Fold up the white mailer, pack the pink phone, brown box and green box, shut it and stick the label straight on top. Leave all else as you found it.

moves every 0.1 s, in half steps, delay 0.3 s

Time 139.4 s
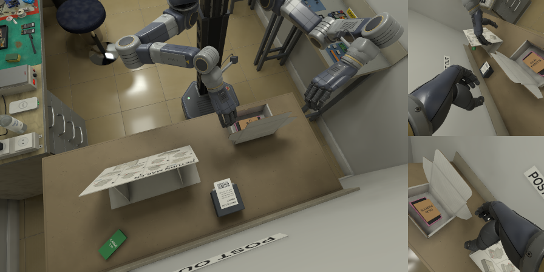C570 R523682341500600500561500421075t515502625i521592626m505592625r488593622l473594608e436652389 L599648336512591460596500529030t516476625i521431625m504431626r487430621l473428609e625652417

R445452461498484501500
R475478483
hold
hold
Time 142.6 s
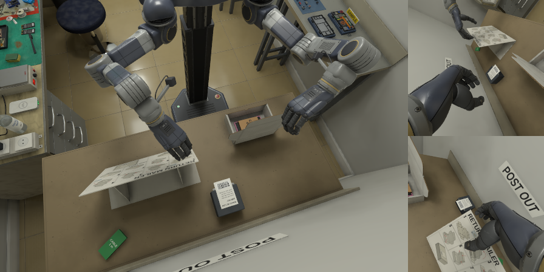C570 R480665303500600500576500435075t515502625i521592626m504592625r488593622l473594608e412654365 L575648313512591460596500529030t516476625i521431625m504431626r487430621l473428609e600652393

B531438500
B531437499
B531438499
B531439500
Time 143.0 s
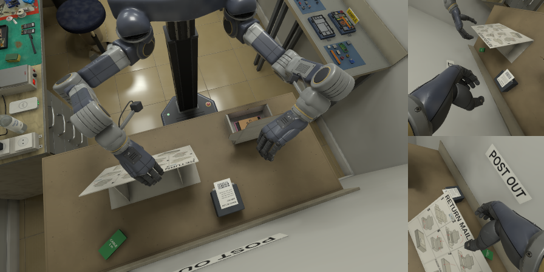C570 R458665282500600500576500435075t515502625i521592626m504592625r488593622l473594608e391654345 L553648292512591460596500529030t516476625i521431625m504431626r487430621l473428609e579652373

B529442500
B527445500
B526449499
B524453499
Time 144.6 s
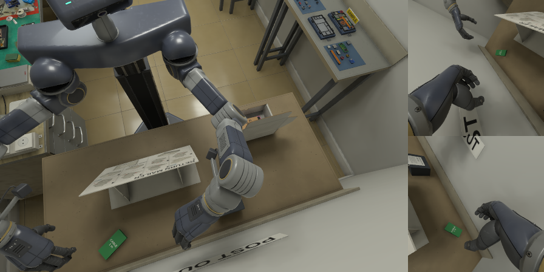C570 R404665231500600500575500434075t515502625i521592626m504592625r488593622l473594608e336654294 L499648240512591460596500529030t516476625i521431625m504431626r487430621l473428609e525652321

R512596481e509552499
R514596484e510552501
R514596484498502501500e513550501
R514596484e516546499
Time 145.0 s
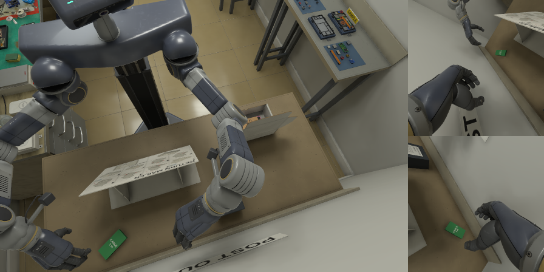C570 R406685226500600500575500434075t515502625i521592626m504592625r488593622l473594608e337665294 L499649240512591460596500529030t516476625i521431625m504431626r487430621l473428609e525652321

R513596483
R512596481
R513596483
R512590485e525538498
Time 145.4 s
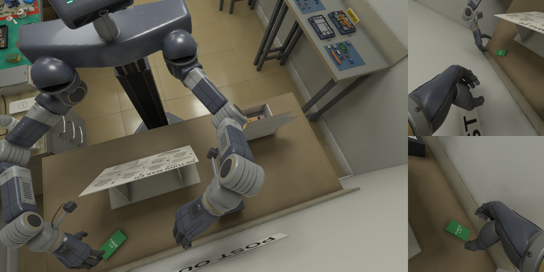C570 R409707222500600500575500434075t515502625i521592626m504592625r488593622l473594608e339676294 L499648240512591460596500529030t516476625i521431625m504431626r487430621l473428609e525652321

R506554491
R503514498
hold
hold
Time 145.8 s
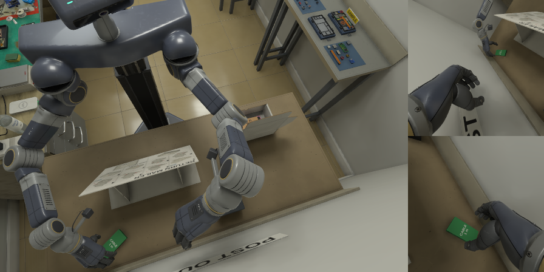C570 R412728218500600500575500434075t515502625i521592626m504592625r488593622l473594608e344686294 L499648240512591460596500529030t516476625i521431625m504431626r487430621l473428609e525652321

R499498503
hold
R499498503
R498498501
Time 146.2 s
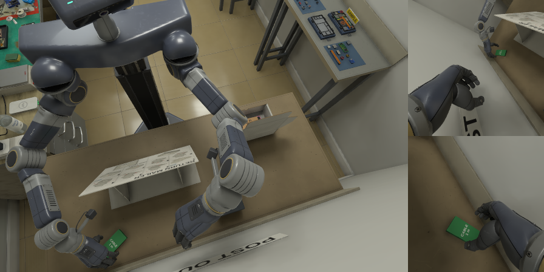C570 R412730217500600500575500434075t515502625i521592626m504592625r488593622l473594608e344687294 L499648240512591460596500529030t516476625i521431625m504431626r487430621l473428609e525652321

hold
hold
hold
R500528504500502500500t500502500i500496500m500495500r500495500l500496502
R500556504
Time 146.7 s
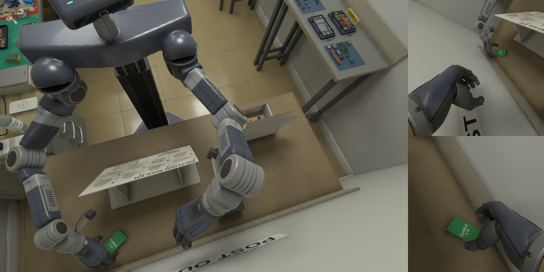C570 R412730217500600500575500434075t515502625i521592626m504592625r488593622l473594608e344687294 L499648240512591460596500529030t516476625i521431625m504431626r487430621l473428609e525652321

R500558504t500503500i500496500m500495500r500495500
R501542502i500496500m500495500r500495500l500494500
R499528503t500502500i500496500m500495500r500495500
R500516504t500503500i500496500m500495500r500495500l500495500
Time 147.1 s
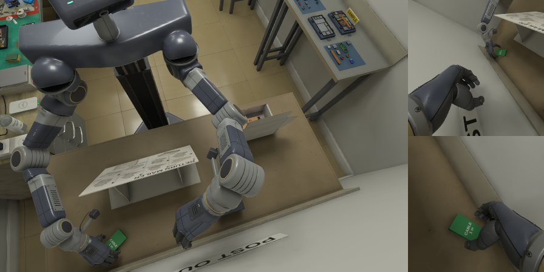C570 R412738217500600500574500433070t515503625i521588626m504588625r488589622l473590609e345690296 L499648240512591460596500529030t516476625i521431625m504431626r487430621l473428609e525652321

R499506503i500495500m500495500r500495500l500495500
Rt500502500i500495500m500495500r500495500l500494500
Rt500503500i500495500m500495500r500495500l500495500
Ri500495500m500495500r500495500l500495500
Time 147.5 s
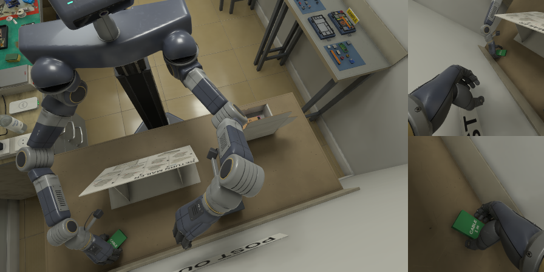C570 R412744217500600500574500433061t515506625i521584626m504582626r488582622l473583609e346693297 L499648240512591460596500529030t516476625i521431625m504431626r487430621l473428609e525652321

Rt500503500i500495500m500495500r500495500l500495500
Rt500504500i500495500m500494500r500495500l500495500
Rt500499500i500494500m500499500r500495500l500495500
Ri500494500r500495500l500495500
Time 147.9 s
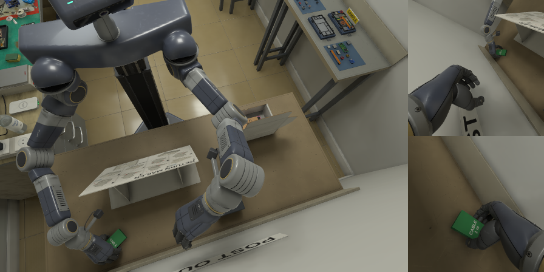C570 R412744217500600500574500433051t515509625i521576626m504575626r488575622l473575609e346694297 L499648240512591460596500529030t516476625i521431625m504431626r487430621l473428609e525652321

Rt500504499i500499499m500498499r500495500l500497500
Rt501511499i500499499m500496499r500499500
Rt501517499i500497499m500495499r500499500
Rt500515499i500494499r500498499
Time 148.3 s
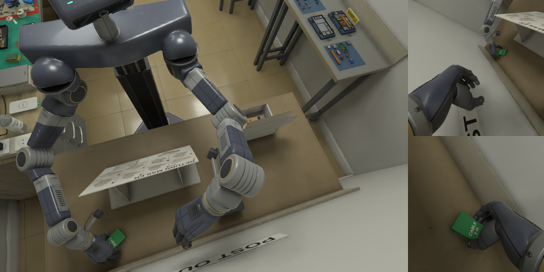C570 R412744217500600500574500433051t515507625i521571626m504573626r488570622l473570609e346694297 L499648240512591460596500529030t516476625i521431625m504431626r487430621l473428609e525652321

Rt499515499i500492499m501494499l500498500
hold
R501494502
R501476502r500498500e497482492
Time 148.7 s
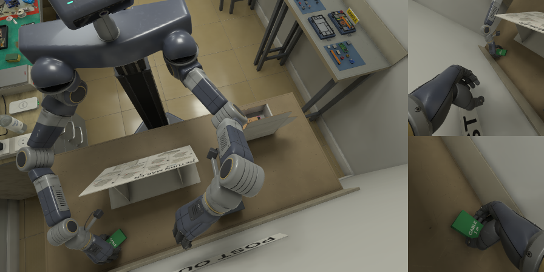C570 R412744217500600500574500433047t516511624i521573625m504572625r487571622l473569609e346694297 L499648240512591460596500529030t516476625i521431625m504431626r487430621l473428609e525652321

R500452504
R499432506
R498420508
R496410519
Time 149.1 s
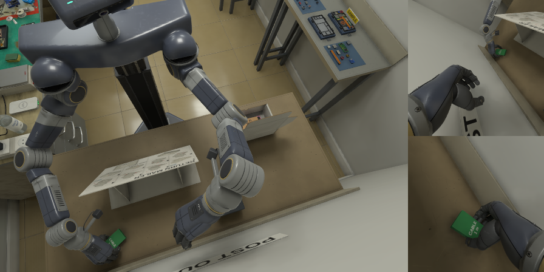C570 R412741217500600500574500433047t516510625i521572625m504571626r487571622l472567609e346692296 L499648240512591460596500529030t516476625i521431625m504431626r487430621l473428609e525652321

R491404531e475456497
R490400540e471454502
R488400545e473458505
R487402546e475458506
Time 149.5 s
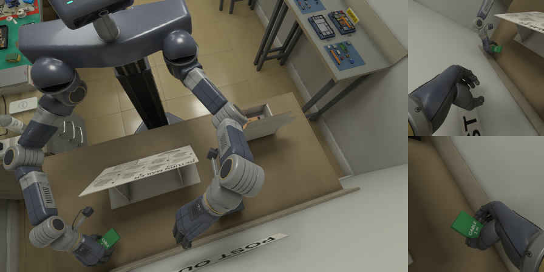C570 R411723220500600500574500433047t516510625i521572625m504571626r487571622l472567609e343686295 L499648240512591460596500529030t516476625i521431625m504431626r487430621l473428609e525652321

R487402546e479454504
R487402546t498515499r501497499e482450502
R489402547
R488400548
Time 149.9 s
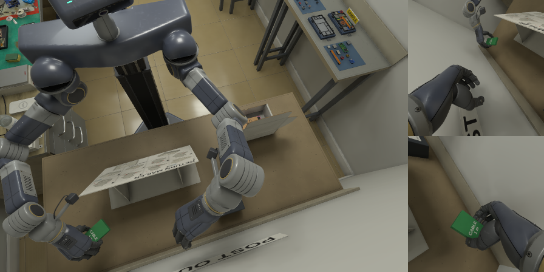C570 R408701229500600499574500433047t516510625i521572625m504571626r487571622l472567609e336676297 L499648240512591460596500529030t516476625i521431625m504431626r487430621l473428609e525652321

R487400546
R487402546e490442504
R490410544
R494444528
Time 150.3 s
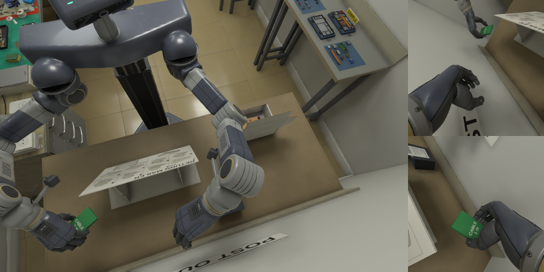C570 R405680239500600499574500433047t515510625i521572625m504571626r488571622l472567609e331666298 L499648240512591460596500529030t516476625i521431625m504431626r487430621l473428609e525652321

R499480510
hold
hold
hold
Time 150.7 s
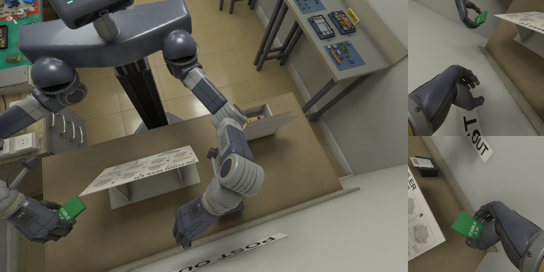C570 R403665246500600499574500433047t515510625i521572625m504571626r488571622l472567609e329656300 L499648240512591460596500529030t516476625i521431625m504431626r487430621l473428609e525652321

hold
hold
hold
hold
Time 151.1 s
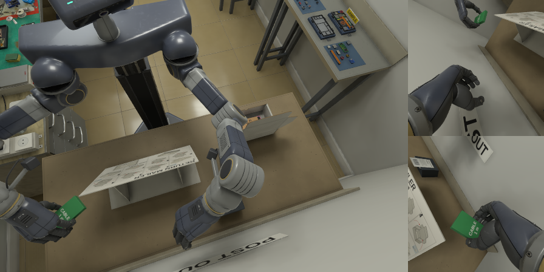C570 R403665246500600500574500433047t515510625i521572625m504571626r488571622l472567609e330655299 L499648240512591460596500529030t516476625i521431625m504431626r487430621l473428609e525652321

B500501500
B497506500
Rt500515498i500494499m500494498r500498499 B493513500
R505496508 B490520500
B487527500
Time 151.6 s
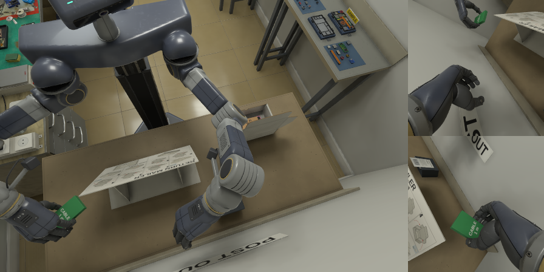C570 R403665246500600500574500433047t515510625i521572625m504571626r488571622l472567609e330656300 L499649240512591460596500529030t516476625i521431625m504431626r487430621l473428609e526652322

B483534500
B480540499
B478544499
B476549500
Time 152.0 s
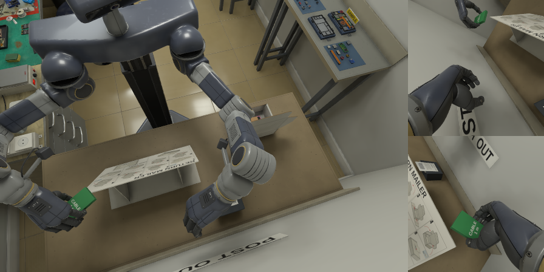C570 R411665254500600500574500433047t515510624i521572625m504571625r488571621l472567609e336655306 L507648248512591460596500529030t516476625i521431625m504431626r487430621l473428609e532652328

B474553500
B472557499
B471559499
B470561500
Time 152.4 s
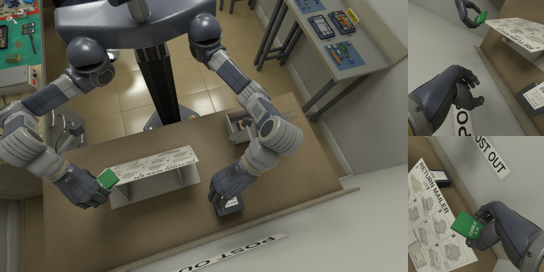C570 R427665269500600500574500433047t515510624i521572625m504571625r488571621l472567609e352655321 L523648263512591460596500529030t516476625i521431625m504431626r487430621l473428609e547652342

B469563500
B468563499
B469563499
B470562500
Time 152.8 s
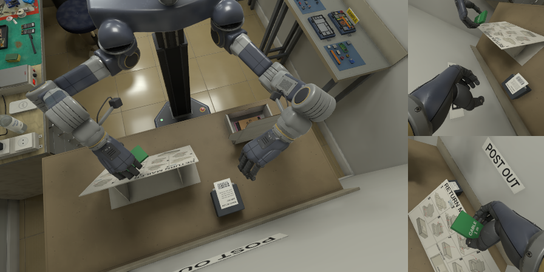C570 R449665290500600500574500433047t515510624i521572625m504571625r488571621l472567609e373655341 L544648284512591460596500528030t516476625i521431625m504431626r487430621l473428609e568652362

B470560500
B471557499
B474554499
Rt501515499r500499500 B476549500
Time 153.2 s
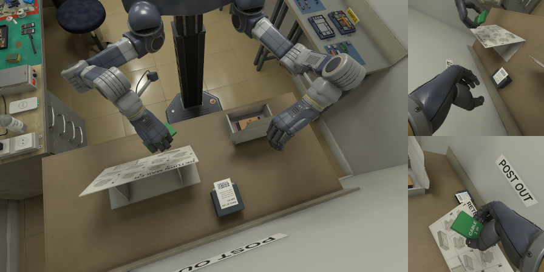C570 R471665311500600500574500433047t515510624i521572625m504571625r488571621l472567609e395656362 L567648305512591459596500528030t516476625i521431625m504431626r487430621l473428609e591652383

B478545500
B480540500
B483534500
B486527500
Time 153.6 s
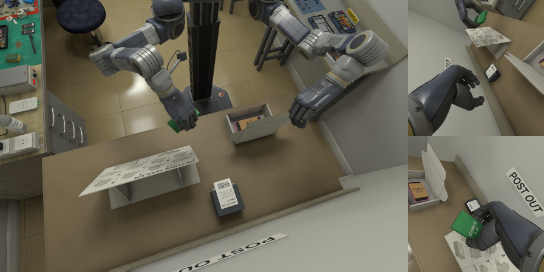C570 R490665329500600500574500433047t516510624i521572625m504571625r488571622l472567609e415656380 L586648322512591459596500528030t516476625i521431625m504431626r487430621l473428609e610652401

B489521499
B493515499
B496508500
hold
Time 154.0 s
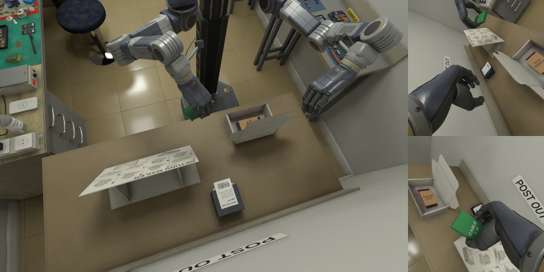C570 R502664340500600500574500433047t516510624i521572625m504571625r488571622l472567609e427656392 L597648333512591459596500528030t516476625i521431625m504431626r487430621l473428609e623652413

hold
hold
hold
hold
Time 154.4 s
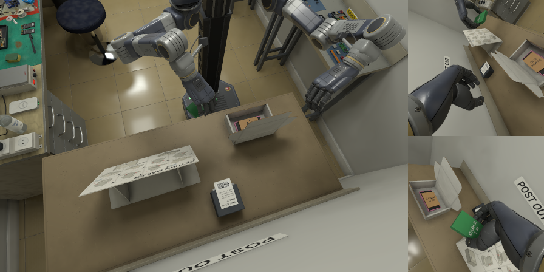C570 R504665341500600500574500433047t516510624i521572625m504571625r488571622l472567609e431656396 L599649335512591460596500528030t516476625i521431625m504431626r487430621l473428609e626652416

hold
hold
hold
Rt499515499
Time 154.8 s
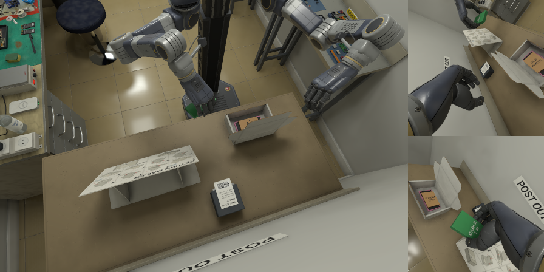C570 R503665342500600500574500433047t516510624i521572625m504571625r488571622l472567609e430656396 L599648335512591459596500528030t516476625i521431625m504431626r487430621l473428609e626652416

hold
R520514509500504500500
R552544519500512500500
R574566527500518500500
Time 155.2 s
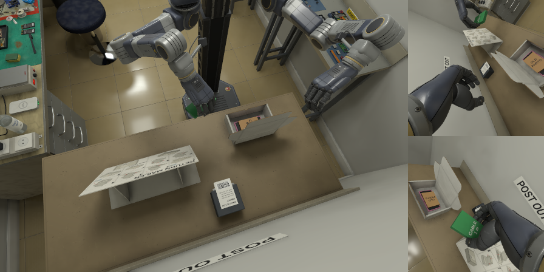C570 R504665341500600500574500433047t516510624i521572625m504571625r488571622l472567609e430656396 L599648335512591460596500528030t516476625i521431625m504431626r487430621l473428609e626652416

R583572530500520500500e525510475
R583570530498520501500
R580570530498520501500
R579570528499522498500
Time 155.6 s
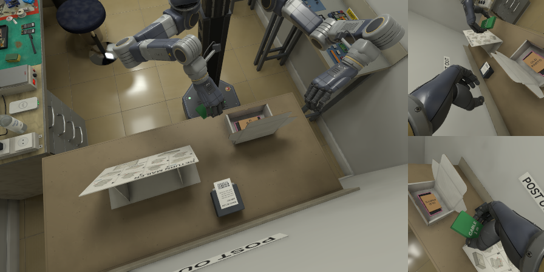C570 R515675345500600500567500426047t515510624i521572625m504571625r488571622l472567609e433658393 L599648335512591460596500528030t516476625i521431625m504431626r487430621l473428609e626652416

R579570528499522498500
R580570530500520500500e570512458
R580570530500520500500e579512460
R579570528499520498500e586520465
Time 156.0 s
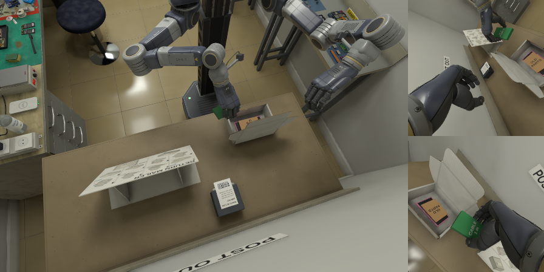C570 R535693352500600500553500415047t515510624i521572625m504571625r488571622l472567609e445661384 L599648335512591460596500528030t516476625i521431625m504431626r487430621l473428609e626652416

R579572528499520498500e590528470
R579572528500520500500e598534476
R579570528500520500500e604534484
R562554523500516500500e580524492
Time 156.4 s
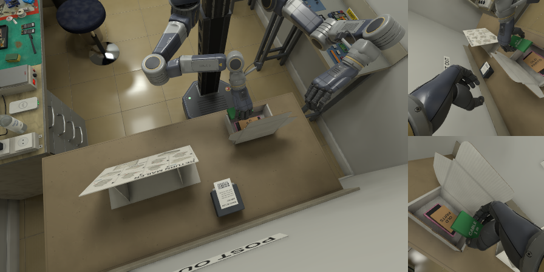C570 R553710358500600500539500408047t515510624i521572625m504571625r488571622l472567609e464665376 L599649335512591460596500528030t516476625i521431625m504431626r487430621l473428609e626652416

R527524513
R503502505499502498500
hold
hold
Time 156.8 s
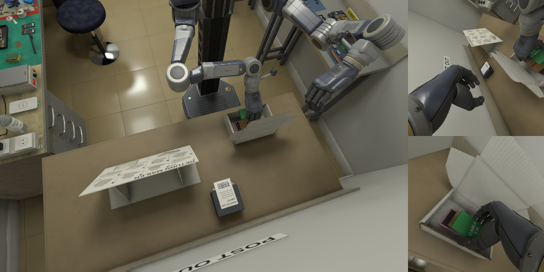C570 R566721362499600500529500404047t515510624i521572625m504571625r488571622l472567609e479670374 L600649335512591460596500528030t516476625i521431625m504431626r487430621l473428609e626652416

hold
R505524478
R510548460
R507558470
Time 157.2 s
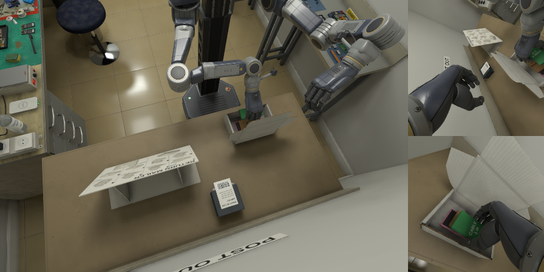C570 R565721362500600500529500404047t515510624i521572625m504571625r488571622l472567609e480670374 L599648335512591459596500528030t516476625i521431625m504431626r487430621l473428609e626652416

R501554490
R498542501e500518504
R498530504e499510503
R499514503
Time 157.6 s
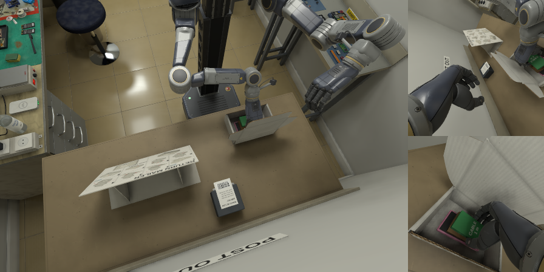C570 R567731356500600500529500404047t515510624i521572625m504571625r488571622l472567609e480675375 L599649335512591460596500528030t516476625i521431625m504431626r487430621l473428609e626652416

hold
hold
hold
hold
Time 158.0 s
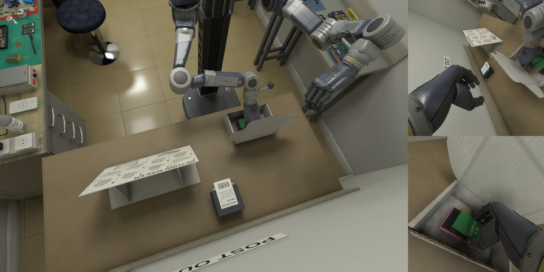C570 R567737356500600500529500404047t515510624i521572625m504571625r488571622l472567609e480678376 L599648335512591459596500528030t516476625i521431625m504431626r487430621l473428609e626652416

hold
Rt499508500i500497500m500497499
Rt500501500i500499500m500499500r500499500
R498496501t500499500i500501500m500501500r500502500l500502500
R498490501t500498500i500503500m500503500r500503500l500503500
R499468503t500497500i500504500m500504500r500505500l500505500
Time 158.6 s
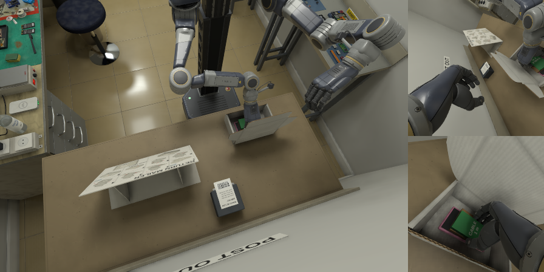C570 R567736356500600500529500404048t515509624i521572626m504571625r488571622l472567609e480678376 L599648335512591459596500528030t516476625i521431625m504431626r487430621l473428609e626652416

R498444504t500495500i500510500m500511500r500511500l500511500
R496422509t500498500r500510500l500515500e497464492
R489414521t500503500e495454492
R475430554t500505500l500506500e485468495
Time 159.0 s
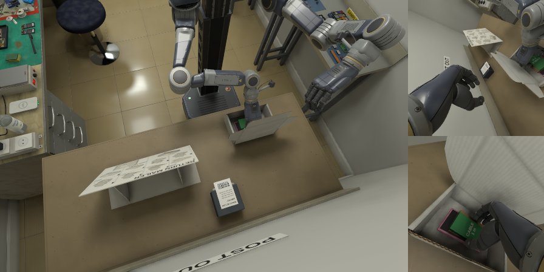C570 R567732356500600500529500404055t515506624i521576626m504575626r488576622l472572609e480677375 L599648335512591459596500528030t516476625i521431625m504431626r487430621l473428609e626652416

R461454577e480480498
R471476556l500501500
R488492522t499501500
hold
